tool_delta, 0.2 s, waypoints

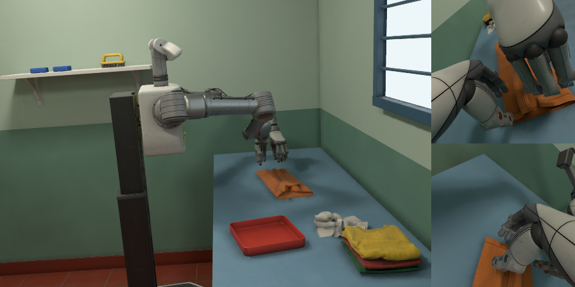R 191 602 2169, -1 100 -2, 6 2 100, 41, tips 14 22 135, 25 80 135, 7 80 135, -12 80 132. L 292 604 2209, 1 100 -4, -32 4 95, 42, tips 14 -22 134, 25 -80 136, 6 -80 136, -11 -80 131. Base. Camera 1482, -2 22 98, 100 7 0

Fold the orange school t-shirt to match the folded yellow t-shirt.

R504515509500499494501t499500500i500500500m500500500 L500500506501501507501t500500500i500500500m500500500 B500500500
